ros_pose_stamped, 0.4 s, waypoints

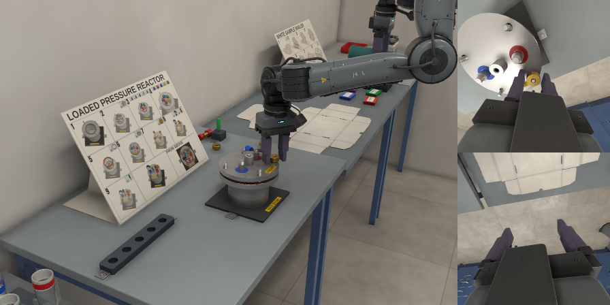R 200 -270 1099, 0 0 -100, 0 -100 0, 94. L 318 330 942, 0 -1 -100, -64 -77 0, 36. Base. Camera -117 1421 1510, 42 -80 -43, -88 -47 1
right_pose: {position: {x: 0.2003, y: -0.2701, z: 1.0993}, orientation: {x: 1.000, y: 0.000, z: 0.000, w: 0.000}}
right_gripper: {position: 0.0940}
left_pose: {position: {x: 0.3179, y: 0.3297, z: 0.9422}, orientation: {x: 0.940, y: -0.340, z: 0.002, w: 0.003}}
left_gripper: {position: 0.0364}
base: {forward: 0.0000, left: 0.0000, turn_left: 0.000}

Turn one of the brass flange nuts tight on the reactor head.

right_pose: {position: {x: 0.2003, y: -0.2705, z: 1.1000}, orientation: {x: 1.000, y: 0.000, z: 0.000, w: 0.000}}
left_pose: {position: {x: 0.3161, y: 0.3287, z: 0.9422}, orientation: {x: 0.996, y: 0.087, z: 0.000, w: 0.001}}
left_gripper: {position: 0.0003}
base: {forward: 0.0001, left: -0.0001, turn_left: 0.000}
